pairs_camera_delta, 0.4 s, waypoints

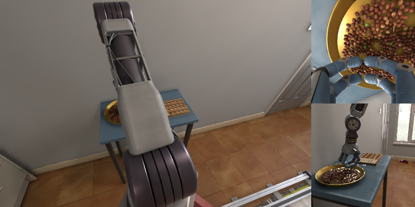R -172 35 961, 7 60 80, -94 -23 26, 4, tips 18 -9 131, 18 10 130, -18 10 131, -18 -10 131. Head -69 42. Camera 707, 0 -75 -67

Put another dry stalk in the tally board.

position x=-78 y=+22 z=-4 rotation rx=-0.3 ry=-7.3 rz=-6.4 grip=+1 thumb thumb_x=+0 thumb_y=+0 thumb_z=+0 index index_x=+0 index_y=+0 index_z=+1 middle middle_x=+0 middle_y=+0 middle_z=+0 ring ring_x=+0 ring_y=+0 ring_z=+0
